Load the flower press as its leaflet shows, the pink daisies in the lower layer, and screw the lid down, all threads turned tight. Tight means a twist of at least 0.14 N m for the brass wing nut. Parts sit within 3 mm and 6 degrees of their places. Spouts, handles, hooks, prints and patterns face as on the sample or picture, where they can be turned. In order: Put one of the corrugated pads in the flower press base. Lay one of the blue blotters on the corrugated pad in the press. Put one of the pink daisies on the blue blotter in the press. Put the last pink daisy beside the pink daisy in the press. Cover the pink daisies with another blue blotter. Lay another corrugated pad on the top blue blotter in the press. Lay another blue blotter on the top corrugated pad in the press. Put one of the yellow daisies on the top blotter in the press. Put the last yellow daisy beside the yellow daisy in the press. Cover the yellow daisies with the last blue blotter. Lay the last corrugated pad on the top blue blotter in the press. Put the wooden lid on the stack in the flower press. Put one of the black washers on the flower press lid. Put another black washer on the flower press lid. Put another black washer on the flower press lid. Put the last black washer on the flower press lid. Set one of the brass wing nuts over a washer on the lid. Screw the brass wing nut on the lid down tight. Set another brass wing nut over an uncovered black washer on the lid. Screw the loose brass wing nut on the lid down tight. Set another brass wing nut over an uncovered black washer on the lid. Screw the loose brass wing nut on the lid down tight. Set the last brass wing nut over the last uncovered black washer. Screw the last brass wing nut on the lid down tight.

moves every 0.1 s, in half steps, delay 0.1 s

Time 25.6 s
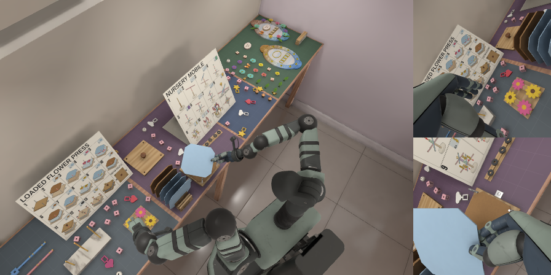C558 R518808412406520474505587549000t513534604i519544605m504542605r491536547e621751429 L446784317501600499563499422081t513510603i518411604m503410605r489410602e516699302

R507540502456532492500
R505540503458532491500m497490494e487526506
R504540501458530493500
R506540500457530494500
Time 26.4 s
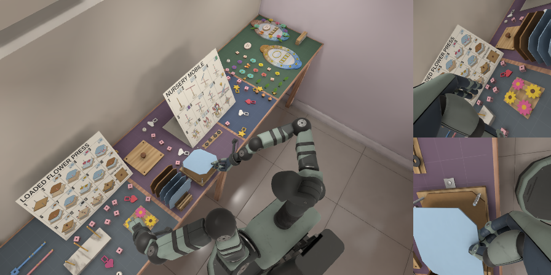C558 R519824414403523504522597487000t513534604i519544605m504542605r491536547e618760431 L446784317501600499563499422081t513510603i518411604m503410605r489410602e516699302

hold
hold
R502498499504500499500
R502498499506500498500t500517493m500492496
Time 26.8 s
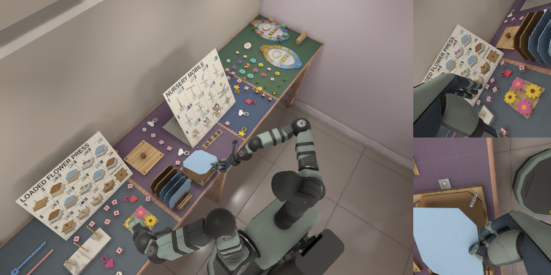C558 R519825414403523505522596483000t513534604i519544605m504542605r491536547e618761431 L446784317501600499563499422081t513510603i518411604m503410605r489410602e516699302

R500500500510500497500
R500500500513498496500
R500500500515498496500m499491495
R499500498515500496500
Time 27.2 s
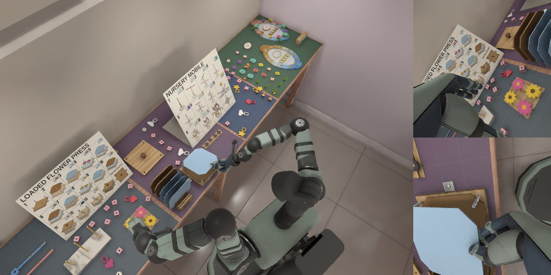C558 R519825414403525507525597491000t513534604i519544605m506543605r491536547e616760431 L446784317501600499563499422081t513510603i518411604m503410605r489410602e516699302

R500502500515500496500
R500506500513500496500
R502516499510500497500
R501526498506500498500
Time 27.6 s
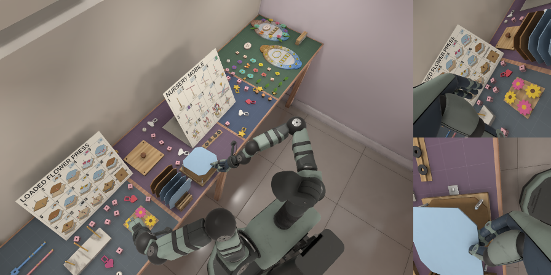C558 R519826414404527509527596500000t513534604i519544605m507542605r491536547e611758431 L446784317501600499563499422081t513510603i518411604m503410605r489410602e516699302

R502532499
R502534499
R502534499
R500530500m498490494
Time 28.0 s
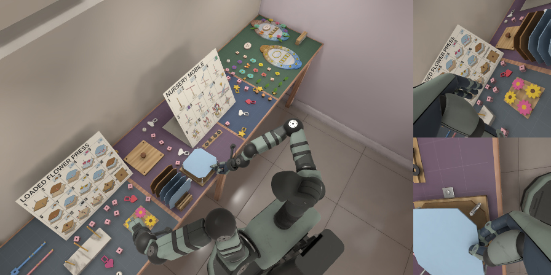C558 R519833414404528510528596502000t513534604i519544605m507543605r491536547e609761431 L446784317501600499563499422081t513510603i518411604m503410605r489410602e516699302

R500522500
R502514499
R502506499t500517492m502493496
hold
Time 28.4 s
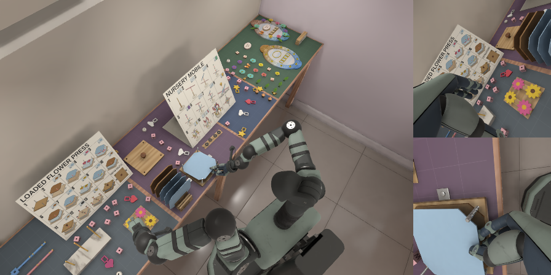C558 R519838415405528510528596502000t512534604i519544605m502542605r491536547e608765431 L446784317501600499563499422081t513510603i518411604m503410605r489410602e516699302

hold
hold
Rt500508497i499496499m500496498
Rt500500501i500499500m499500500
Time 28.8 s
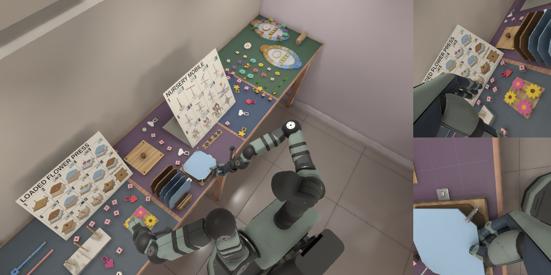C558 R519838415405528510528596502000t512534604i519544605m504543605r491536547e608765431 L446784317501600499563499422081t513510603i518411604m503410605r489410602e516699302

Rt500499500i500501500
Rm500501500
Rt500500499i500501499
Rt500499500i500501500m500501500
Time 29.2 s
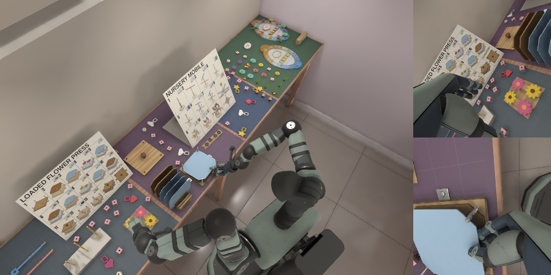C558 R519838415404528510528596502001t512532604i519546605m503544605r491536547e608765431 L446784317501600499563499422081t513510603i518411604m503410605r489410602e516699302

Rt500498500i500503500m500502500
Ri500502500
R503498497t500499500m500503500r500499501
R505498496i500501500m501503500r500499504
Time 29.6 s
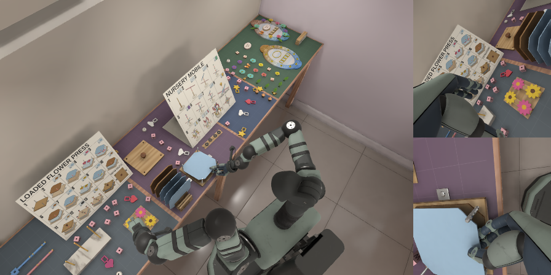C558 R519838415404528510528596502004t512530604i519548605m503546605r491536547e608765431 L446784317501600499563499422081t513510603i518411604m503410605r489410602e516699302

R508500493m501503500r500498505
R512500490m501502500r500498505
R516502489t500499501m501501500r500499504
R518506489r500500503
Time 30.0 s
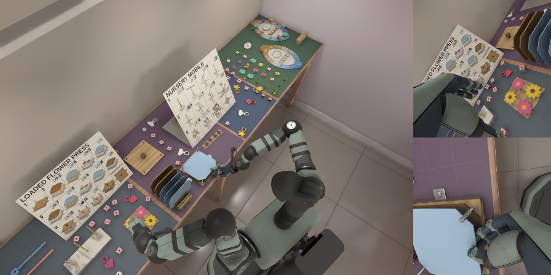C558 R520838413405528510528596502006t512530604i519549605m504549605r492534552e609765431 L446784317501600499563499422081t513510603i518411604m503410605r489410602e516699302

R517504487r500500502
R517498487i500501501
R518478489
R516452489e512472499
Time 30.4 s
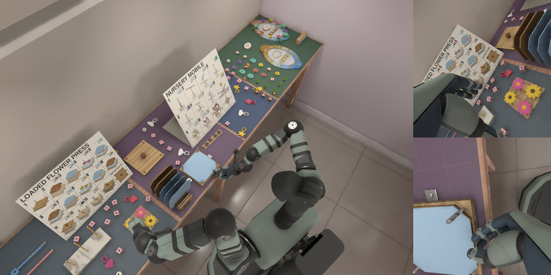C558 R524838411405528510528596502008t512529605i519550605m505549605r492534555e611765432 L446784317501600499563499422081t513510603i518411604m503410605r489410602e516699302

R512440490e512464497
R508448493e507468496
R505466496
hold
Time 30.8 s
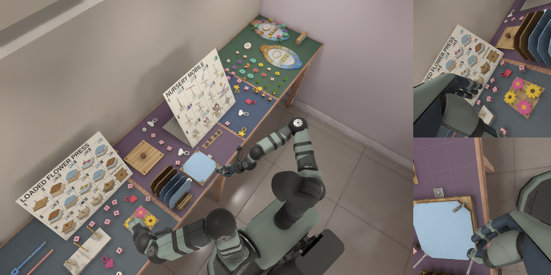C558 R526827409404528510528596502008t512529605i519550606m505549605r492534555e614759431 L446784317501600499563499422081t513510603i518411604m503410605r489410602e516699302

hold
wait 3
Lr500501500
Li501500500m501500500r500517501
Li502500500r501544490
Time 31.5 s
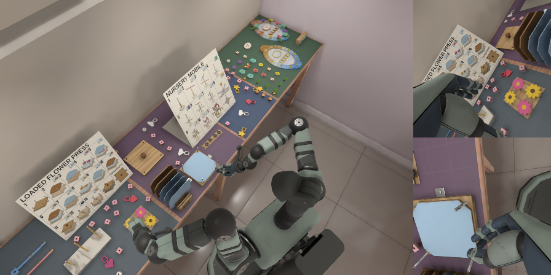C558 R526827409404528510528596502008t512529605i519550606m505549605r492534555e614758431 L446784317501600499563499422081t513510603i518411604m503410605r489410602e516699302

Lm502500500r502552464
Lr502536457
hold
hold
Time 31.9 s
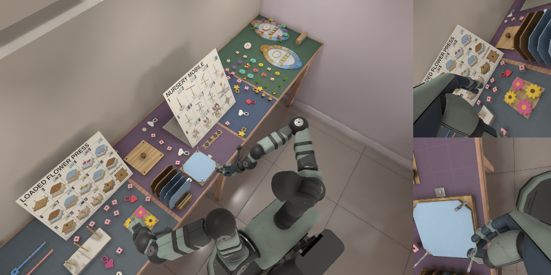C558 R526827409404528510528596502008t512529605i519550606m505549605r492534555e614758431 L446784317501600499563499422081t513510603i520411604m505411605r491466571e516699302

Lr500500495
R502496501502498499500 L502502499500502500500t500498500i500504501m500502500r500499496
R510490512508494500500 L498512507500508500500t500495501i500508501m500505500e479508512
R520484525516488499500 L493526519500518500500t500492501i500510501m500508500e456518527
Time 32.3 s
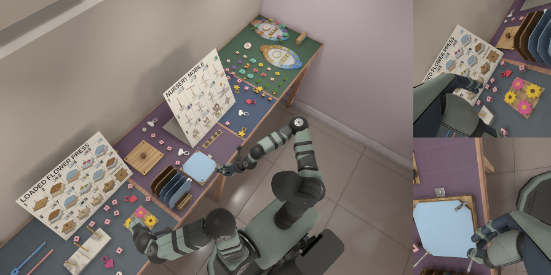C558 R526827409404528509528596503008t512529605i519550606m505549605r492534555e614757431 L446784317501600499563499422081t513510603i520412605m505411605r492467557e516699302

R534474544528480496500 L487548533500534500500t500491501i500510500m500510500e426532540
R544464558538472495500 L482568545500546500500t500490500i500510500m500511500e409544531
R547458563544470494500 L478578552500552500500t500490500i500504500m500511500e404552515
R547460561546470493500 L478578552502552501500t500496500i500504500m500505500e409558508
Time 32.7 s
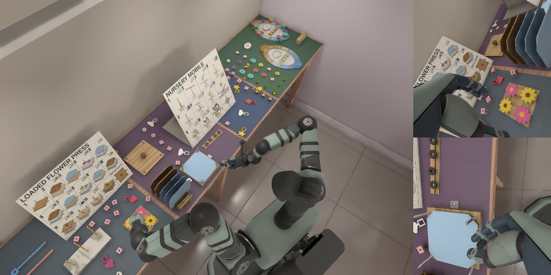C558 R532821418404529502529592525008t512529605i519550606m505549605r492534555e625755430 L443794324501600499544498410063t513499605i520426605m505422605r492466556e502705308

R546458558546472493500 L479576550502552501500i501500500m500501500e415562502
R548458557546472493500 L480578552500554500500t500492500i500504500m500502500r500500499e420570502
R547458555545472491500 L480576554500552500500t500499500i500501500m500502500
R547458553547472489500 L480578554501552502500t500497500i500501500
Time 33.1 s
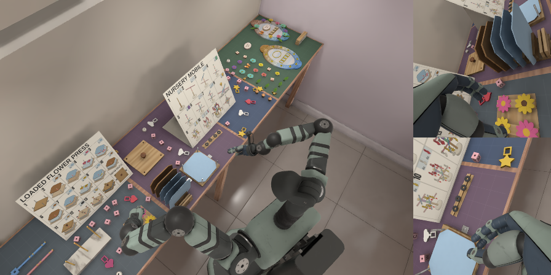C558 R542813430407535492524577559008t512529605i519550606m505549605r492534555e642755426 L438811335501600499506499400053t513494605i520429606m505428605r492466556e484718309

R545458547547474489500 L478578552501552502500t500501500
R546456545547474489500 L478578552500552500500
R545454539546476487500 L480576552502552499500
R544452537547476484500 L481574551502550501500
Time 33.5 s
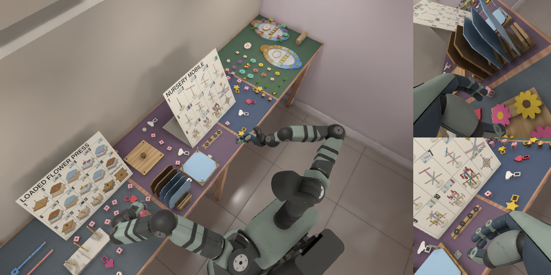C558 R552804441412546489515550585008t512529605i519550606m505549605r492534555e656758420 L433828347501600499467499405050t513492605i520430606m505429605r492466555e470739312

R544452535547476484500 L484558538501540502500e468614489
R545450533546476485500 L489538526501526502500
R546448528546478485500 L495514512502512501500
R545446525547480484500
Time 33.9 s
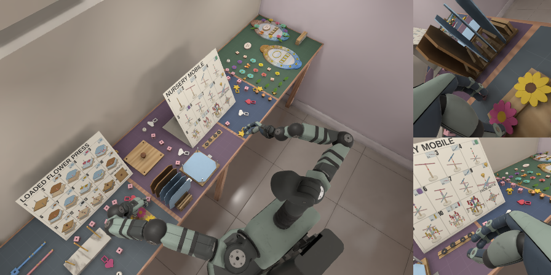C558 R562795449420559492503517598008t512529605i519550606m505549605r492534555e665763414 L430841355501600499441500419050t513492605i520430606m505429605r492466555e463762310

R544446523549480482500
R543444519549482482500
R541442513549484482500
R542440507548486480500
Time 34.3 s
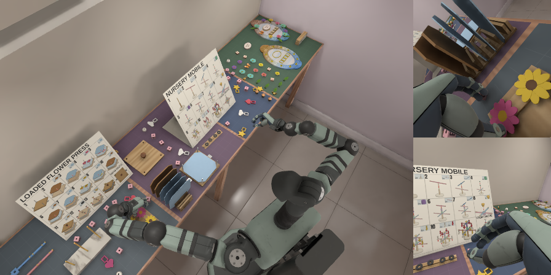C558 R571784454429570505489482598008t512529605i519550606m505549605r492534555e671769408 L430841356500600500440500420050t513492605i520430606m505429605r492466555e463764310

R542438502548486478500
R543436498548488478500
R543436492548492478500
R541434484548494478500
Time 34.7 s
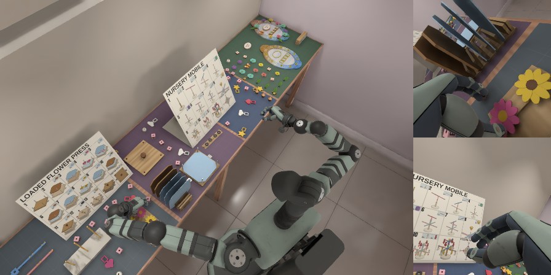C558 R581771456439575524475452584008t512529605i519550606m505549605r492534555e675774404 L430841356500600500440500420050t513492605i520430606m505429605r492466555e463764310

R541436476547494476500
R540440474545494475500
R531456478534496480500
R520470484523498485500
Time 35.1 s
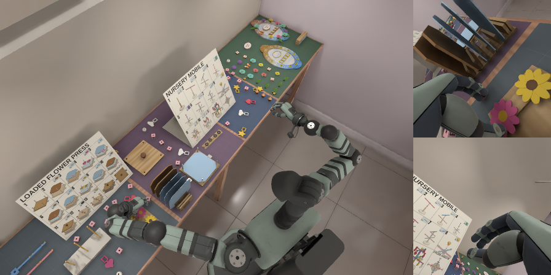C558 R590758453450573548461432563008t512529605i519550606m505549605r492534555e676777402 L430841356500600500440500420050t513492605i520430606m505429605r492466555e463764310

R512484490512500492500
hold
R501498498
hold
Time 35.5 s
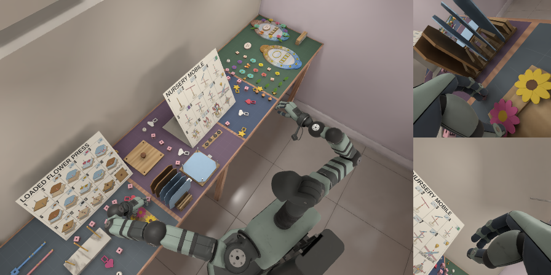C558 R593754451455570555456429555008t512529605i519550606m505549605r492534555e676777402 L430841356500600500440500420050t513492605i520430606m505429605r492466555e463764310

hold
hold
hold
L503496497
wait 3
